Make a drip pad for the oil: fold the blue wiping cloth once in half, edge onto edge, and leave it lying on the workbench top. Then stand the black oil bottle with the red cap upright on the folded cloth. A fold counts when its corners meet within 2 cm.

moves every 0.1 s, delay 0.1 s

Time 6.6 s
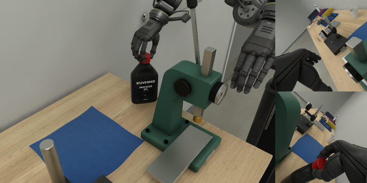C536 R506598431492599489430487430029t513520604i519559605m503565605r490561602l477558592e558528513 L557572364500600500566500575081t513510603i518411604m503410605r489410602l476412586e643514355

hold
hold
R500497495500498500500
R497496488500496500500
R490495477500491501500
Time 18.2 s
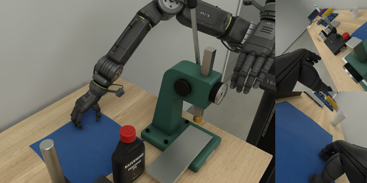C536 R457648407498600498417497444053t512507605i518572606m503572605r490573602l476574592e525566464 L557572364500600500566500575081t513510603i518411604m503410605r489410602l476412586e646533359

hold
hold
R501503501
R501505501
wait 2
Rt501499500
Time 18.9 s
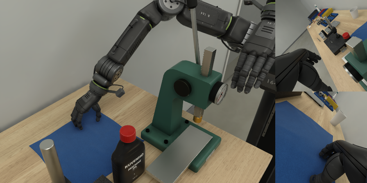C536 R457648407498600498417497444053t512507604i518572606m503572605r490573602l476574592e524566464 L557572364500600500566500575081t513510603i518411604m503410605r489410602l476412586e646533359

R501505501t502499500
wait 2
R497504504500500501500
R493504509
R488503515500501501500t502499501
R485503520500502501500
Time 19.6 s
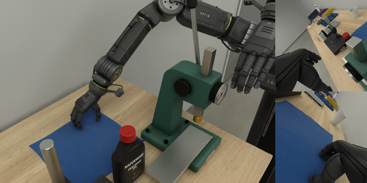C536 R456649408498600499417498444054t515506604i518572606m503572605r490573602l476574592e524568465 L557572364500600500566500575081t513510603i518411604m503410605r489410602l476412586e646533359

R490503526t497501501
R498503531t494502500
R508503536t494506500i500498500m500499500r500495500l500496500
R514503539500499501500t494512500i500495500m500497500r500494500l500494500e509490530
R518503540t495500500i500501500m501500500r500501500l500501500e511488531
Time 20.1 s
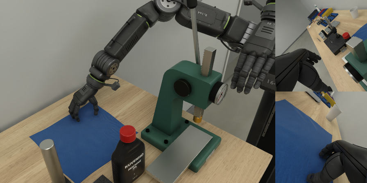C536 R453648419498600499416498446052t517507605i518571606m503572605r490572602l477573592e524569474 L557572364500600500566500575081t513510603i518411604m503410605r489410602l476412586e646533359

R520503540500498500500t495495500m500501500e512489531
R520503540t495489500e513492532
R521503539t496489500e514493531
R521503539500499500500t497491499l500501499
R520503538t497492499l500502499
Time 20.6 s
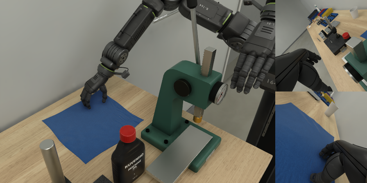C536 R461648436498600498417497444051t512509605i518572606m503572605r490573602l476574592e530564488 L557572364500600500566500575081t513510603i518411604m503410605r489410602l476412586e646533359

R518503533500499500500t498494499
R515502526501499500500l500502499
R511497519t500497500
R508489514
R505478510500499500500t501501501l500502499
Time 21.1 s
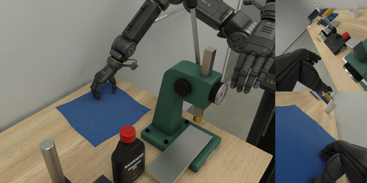C536 R468648449498600499418497443057t511502604i518572606m503572605r490573602l477572592e536562499 L557572364500600500566500575081t513510603i518411604m503410605r489410602l476412586e646533359

R504469509500498500500t502504501i500498500m500497500r500497500l499501499
R503466515500495500500t502510501i500493500m500492500r500492500l499495499
R503467525501492499500t501512500i500489500m500489500r500489500l499492499
R503470534501488498500t501511500m500495500r500495500
R503474538501487498500t500508500m500495500r500495500l500499499
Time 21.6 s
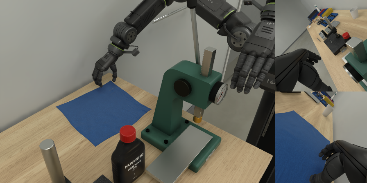C536 R469637455498600499421498439044t513510605i518566606m503565605r490566602l477567593e543563510 L557572364500600500566500575081t513510603i518411604m503410605r489410602l476412586e646533359

R503480531501488499500t500504499i500496499l500499500
R503486522501492499500t500501500i500499500l500499500
R503492512t500503499i500498499
R502496505501498500500t501510498i500495499m500498499
Rt500501500i500501500m500500499
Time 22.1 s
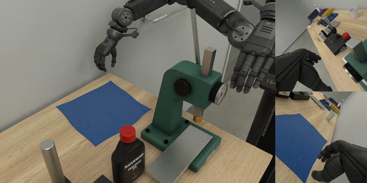C536 R469629467500600500431500428031t513517604i518560605m503561605r490561602l477563592e549568518 L557572364500600500566500575081t513510603i518411604m503410605r489410602l476412586e646533359

R501499501m500501500
Rm500501501
R501500500
R502505500
R503513501500501500500
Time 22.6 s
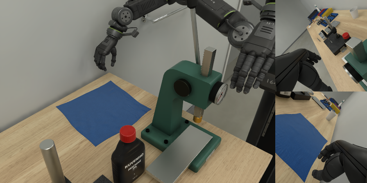C536 R469629468500600500431500427030t513518604i518561605m503561605r490561602l477563592e549568518 L557572364500600500566500575081t513510603i518411604m503410605r489410602l476412586e646533359

R503526503500502500500
R504535504500502500500
R503535503500502500500
R503529503
R503523502e494506497
